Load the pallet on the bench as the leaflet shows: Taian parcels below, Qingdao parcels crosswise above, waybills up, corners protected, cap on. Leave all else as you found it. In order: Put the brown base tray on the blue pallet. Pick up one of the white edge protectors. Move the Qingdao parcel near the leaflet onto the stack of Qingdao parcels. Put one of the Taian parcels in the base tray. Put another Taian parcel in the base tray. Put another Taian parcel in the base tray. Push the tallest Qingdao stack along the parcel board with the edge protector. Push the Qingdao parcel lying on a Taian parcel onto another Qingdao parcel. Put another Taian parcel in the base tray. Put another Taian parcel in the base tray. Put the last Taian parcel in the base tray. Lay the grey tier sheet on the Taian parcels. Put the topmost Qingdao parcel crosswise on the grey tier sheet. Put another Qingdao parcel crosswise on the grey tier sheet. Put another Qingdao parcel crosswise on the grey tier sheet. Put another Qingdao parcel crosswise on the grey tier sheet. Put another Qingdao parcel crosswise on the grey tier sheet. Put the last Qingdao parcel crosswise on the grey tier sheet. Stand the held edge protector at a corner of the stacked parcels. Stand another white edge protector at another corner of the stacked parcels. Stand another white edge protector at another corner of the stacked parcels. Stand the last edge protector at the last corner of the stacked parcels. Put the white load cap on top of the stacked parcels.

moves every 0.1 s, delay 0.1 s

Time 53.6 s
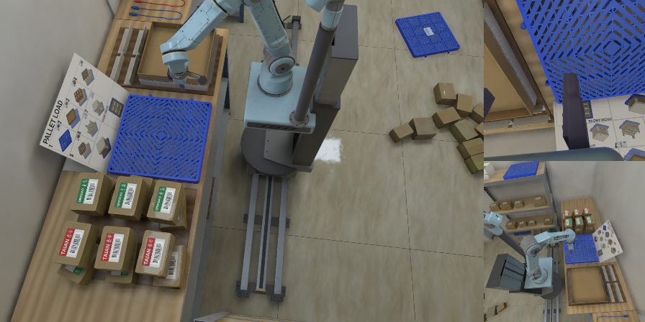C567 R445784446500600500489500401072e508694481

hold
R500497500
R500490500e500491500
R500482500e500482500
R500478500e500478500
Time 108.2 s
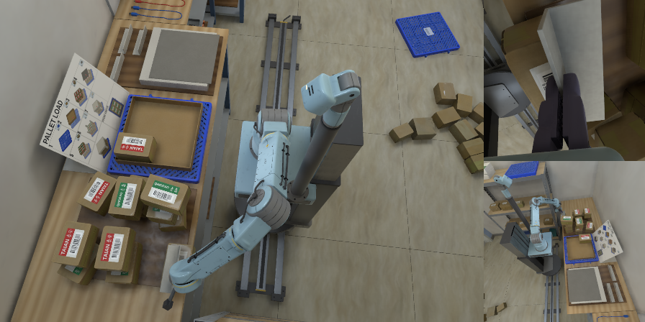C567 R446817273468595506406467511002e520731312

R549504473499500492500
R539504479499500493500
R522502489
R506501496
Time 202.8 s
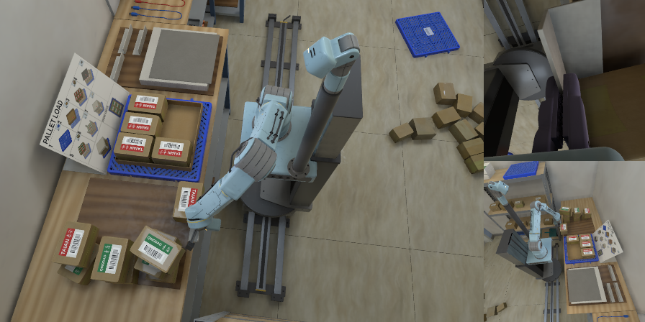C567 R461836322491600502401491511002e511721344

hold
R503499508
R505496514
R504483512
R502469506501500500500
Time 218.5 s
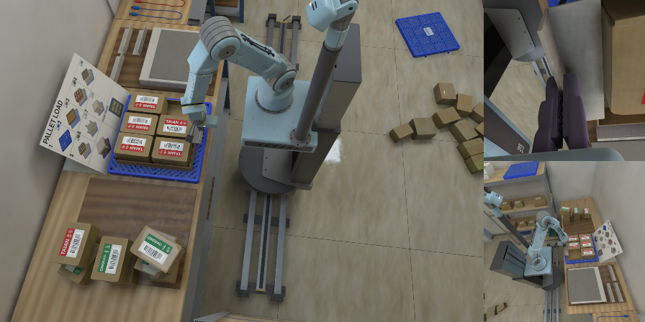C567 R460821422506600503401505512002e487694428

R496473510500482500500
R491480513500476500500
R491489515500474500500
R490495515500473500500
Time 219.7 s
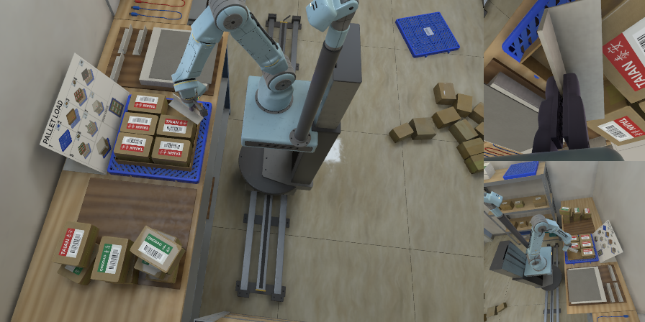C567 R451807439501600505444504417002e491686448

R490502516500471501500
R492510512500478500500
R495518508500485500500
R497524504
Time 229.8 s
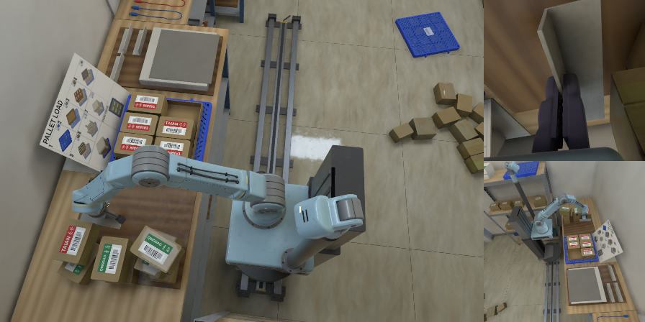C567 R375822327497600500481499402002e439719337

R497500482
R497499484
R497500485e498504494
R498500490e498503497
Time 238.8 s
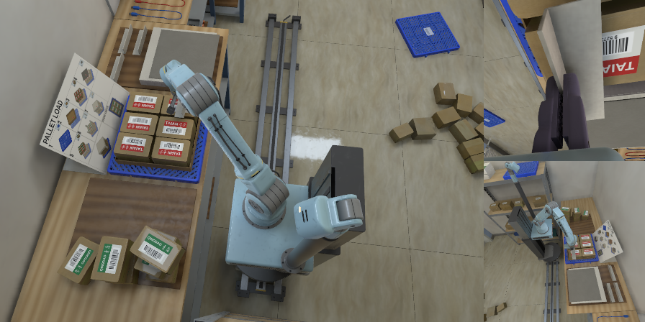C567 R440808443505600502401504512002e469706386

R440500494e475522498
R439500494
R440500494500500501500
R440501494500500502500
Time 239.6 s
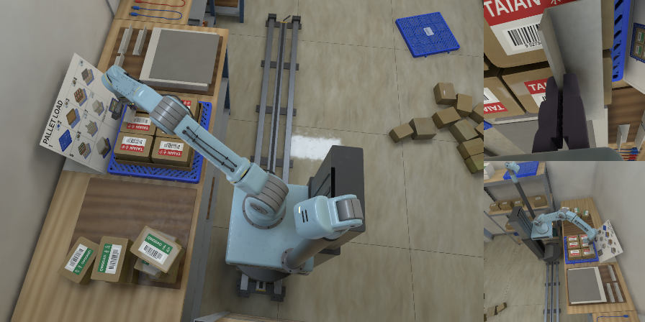C567 R389808438502600502401502512002e445732385

R468509497
R477519498500500501500
R489525500
R497525500
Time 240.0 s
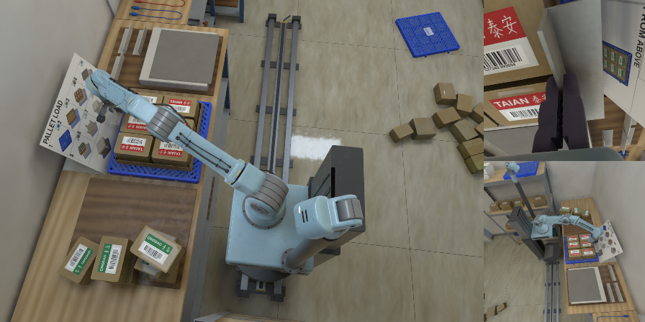C567 R375812437502600503401501512002e439749386

R502516500
R506506500
R508500500
R507499499
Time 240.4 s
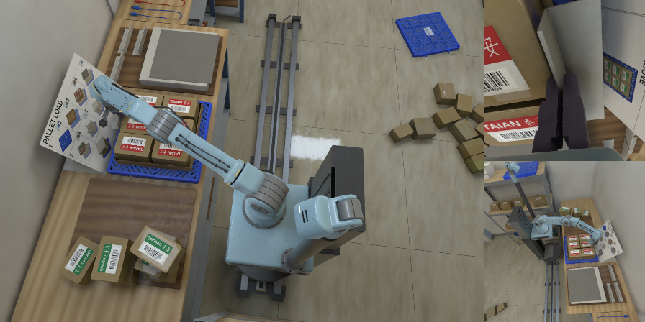C567 R375819437501600503401500512002e438751387

R505500499
hold
R502500500
hold
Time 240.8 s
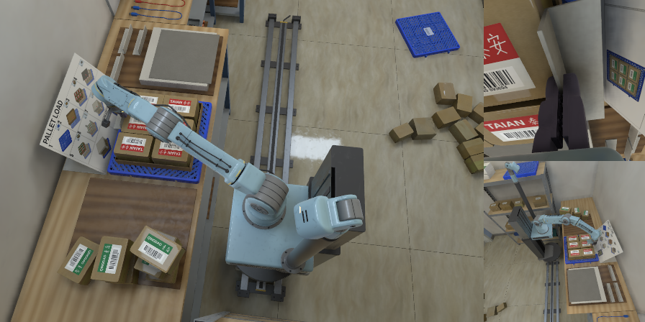C567 R377819436501600503401500512002e439747386

hold
R497486500
R493473496
R491471477
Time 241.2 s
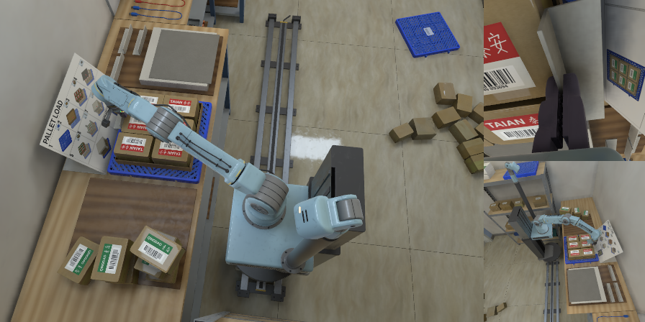C567 R377817436501600503401501512002e439747386

R491481457
R489488445
R490498447
R492510460
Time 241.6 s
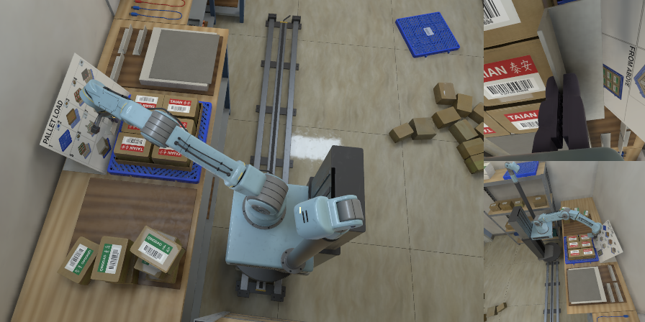C567 R373808421501600503401500512002e438736375

R496520477
R498526491
R500525497
R504516499
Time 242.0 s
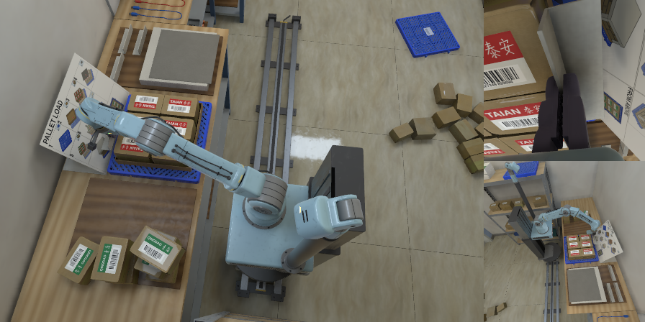C567 R371815409501600503401501512002e436735368

R507504500
R507499500
R506500500
R505501500
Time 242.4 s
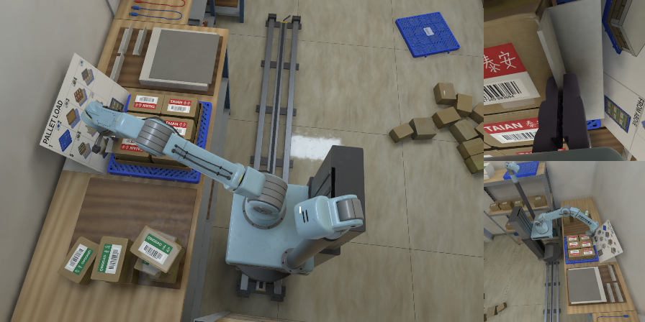C567 R373819409501600503401500512002e436734368

R503499500
hold
hold
R500500500
hold
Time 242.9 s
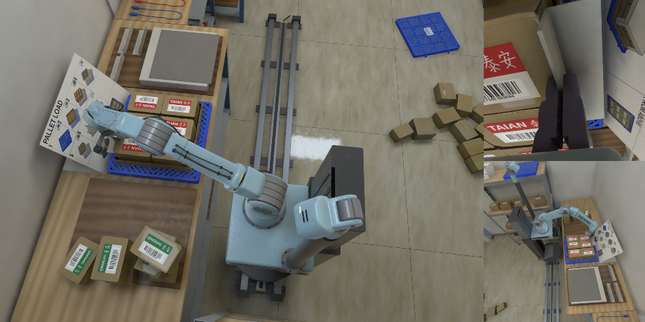C567 R374819409501600503401500512002e436733368

R500498500
R497486500
R496474503500498500500
R508473515500489500500
R522480529500480500500
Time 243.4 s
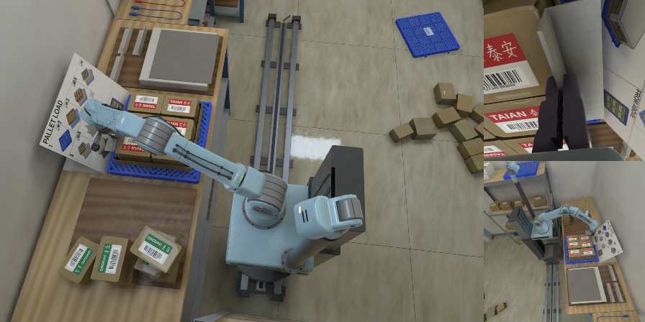C567 R373812410501600503400500509002e439730369

R531488538500475500500
R533496540500472499500
R533500541501472499500
R534500541501472500500
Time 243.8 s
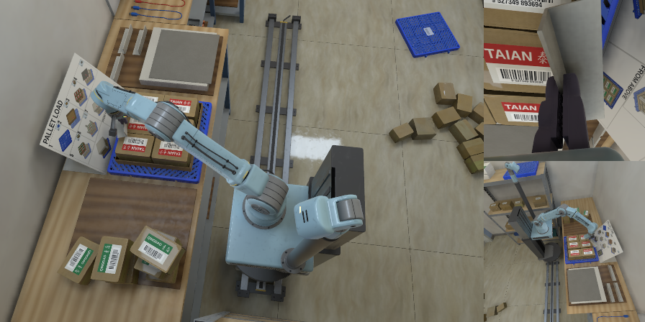C567 R385808424500600503403501475002e446725378

R534499541501471500500
R534500542501471499500
R534501542500471499500
R534500541500471500500
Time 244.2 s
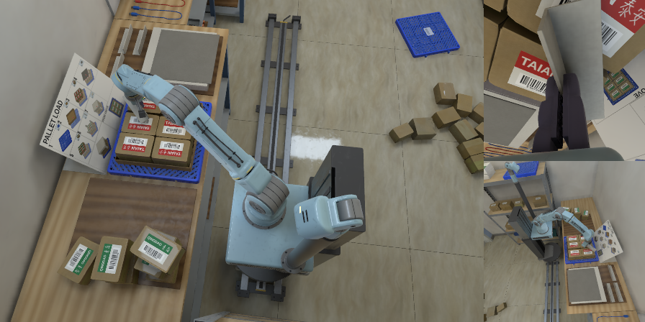C567 R400808442499600504423502437002e456723391

R534500541501472500500
R534500541501472500500
R533500541500471499500
R532501539500472499500
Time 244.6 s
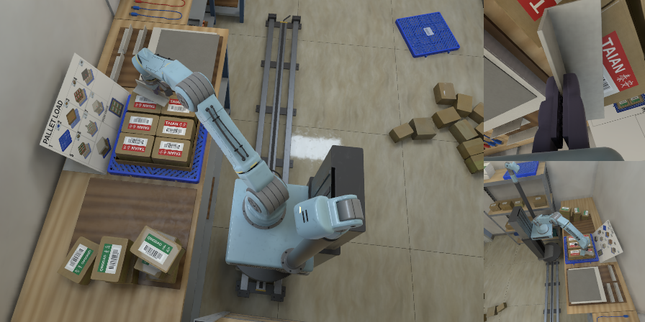C567 R415808460497600503457502410002e467724403

R524510528501480500500
R515520517501488500500
R505525507500495500500
R501525501
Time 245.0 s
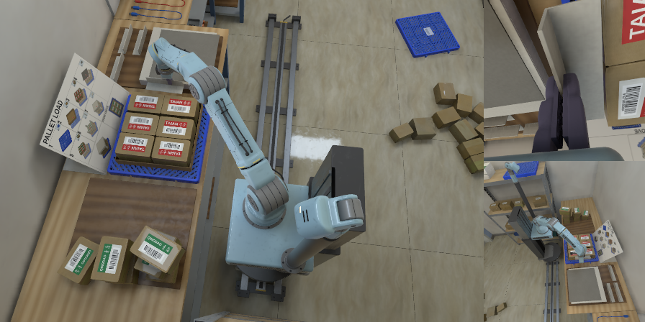C567 R425812473497600503487503401002e474730412

R500515496
R499505493
R498499493
R499500494
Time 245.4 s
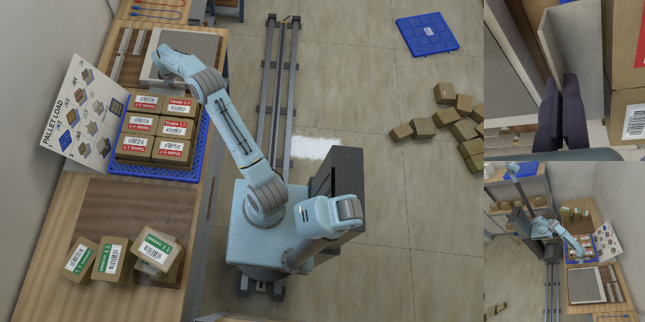C567 R425819472497600503488502401002e473732414

R499500495
hold
R500500499500499500500
R500500499
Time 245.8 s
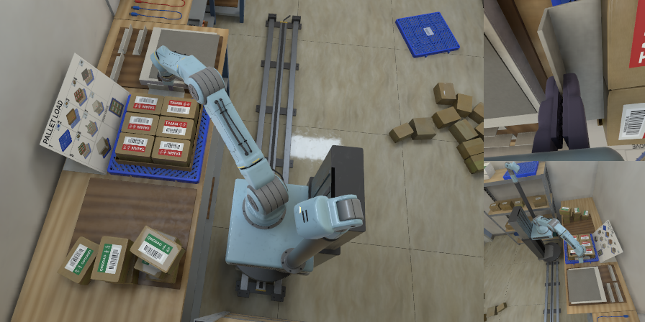C567 R425819470497600503488503401002e473731413

hold
hold
R510500512
R521501525499500500500
R533504534
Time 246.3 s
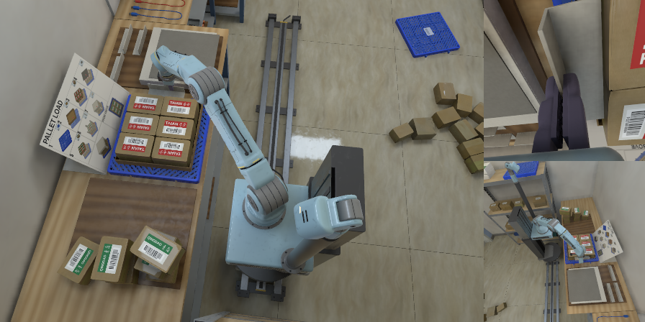C567 R426819472497600503488503401002e474731413

R539506537499500500500
R542506539
R542507540499500501500
R542507539
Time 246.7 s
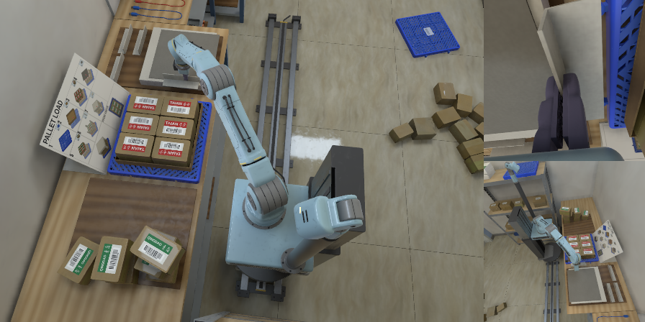C567 R442821487497600501488501401002e483738422

R540508536499500500500
R533512529499500498500
R521516519499500497500
R510515509500500497500
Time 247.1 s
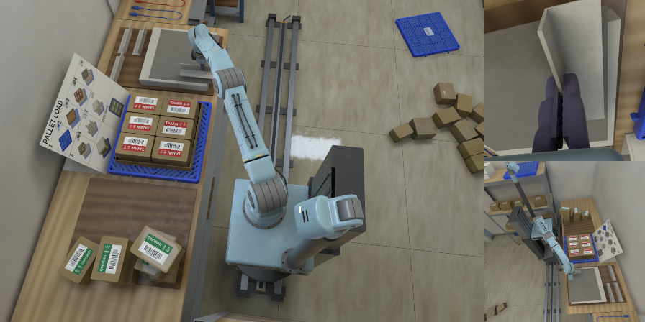C567 R459825503497600499488499401002e491752430

R503512503500500497500
R500507501
hold
hold
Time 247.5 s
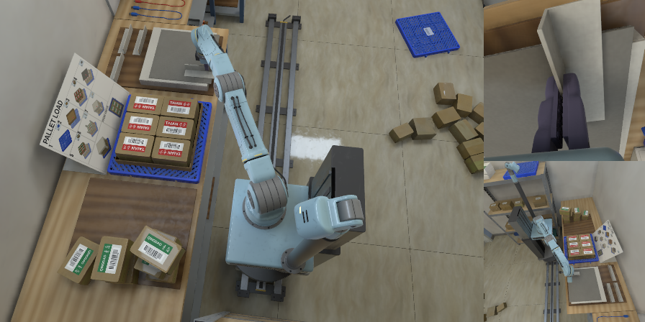C567 R462829505500600499488499401002e490760432

hold
R499487499
R499472499500500500500
R496456496500503501500
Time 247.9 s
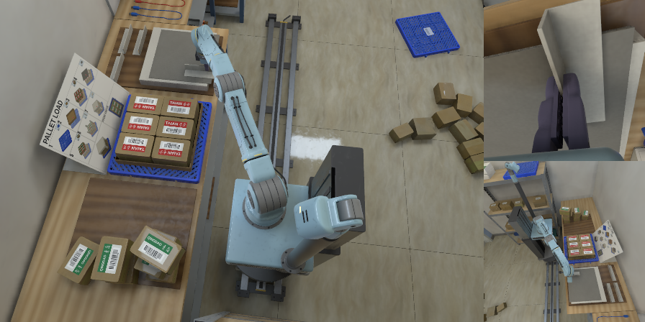C567 R462826506501600499488499401002e490757431

R492452492499507502500
R480464485498515503500
R470481477497523504500
R465494473496526504500
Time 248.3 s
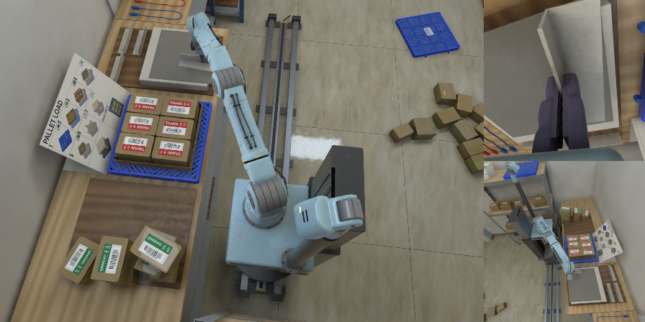C567 R457810502497600498476498403002e489747428

R464498472496527505500
R463501471496528505500e490480487
R463501471496528505500
R462501471496529505500
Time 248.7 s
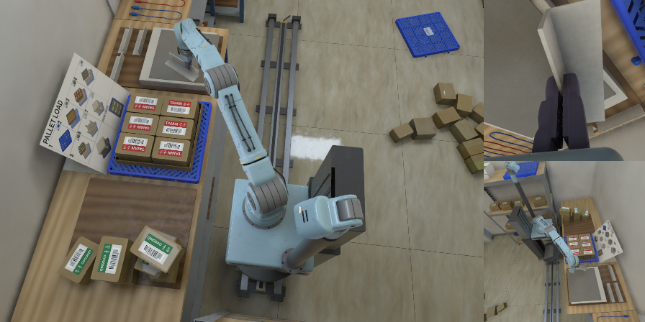C567 R442809490489599495440490421002e484737422

R462502471496530505500
R463502472496529505500
R463501472496529505500
R463502472496529505500
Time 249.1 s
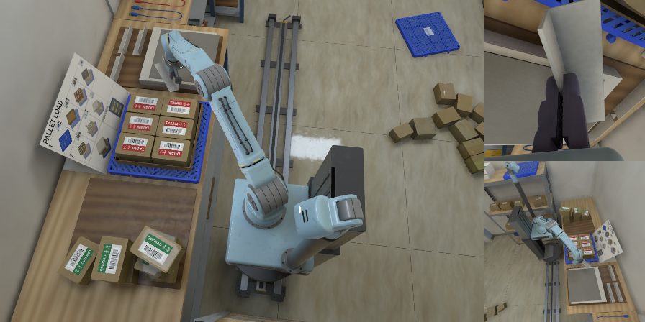C567 R423810475479598497411479460002e475729413

R462502471496530505500
R463502472496529504500
R467501475497526504500
R481501486498515503500
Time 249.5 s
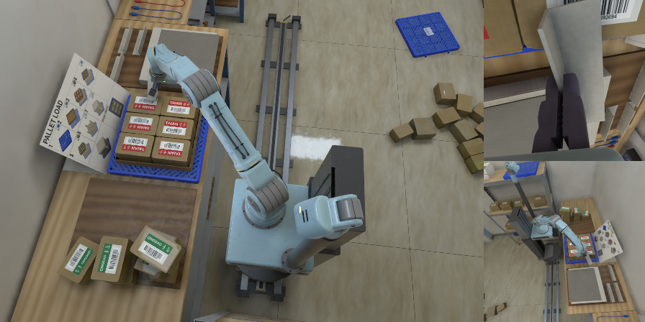C567 R407810463472596502404472503002e465725403

hold
hold
R500500499
hold
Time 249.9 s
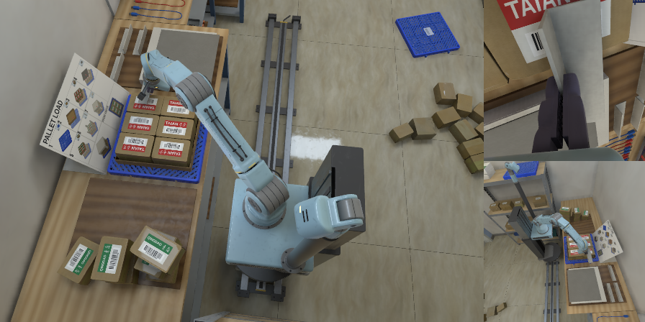C567 R404811461471596503405470511002e465725402

R500499500 B500499500
B500493500
B500483500
B500471500
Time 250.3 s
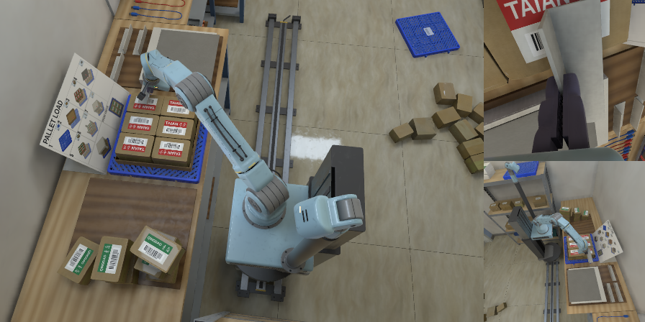C567 R404810462471596503405470511002e465725403

B500459500
B500450500
B500444500
B500440500
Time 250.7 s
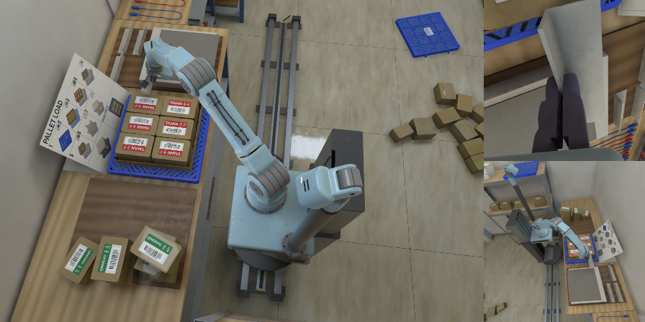C567 R406810478471596503405471511002e467725420

B500438500
B500440500
B500442500
B500448500
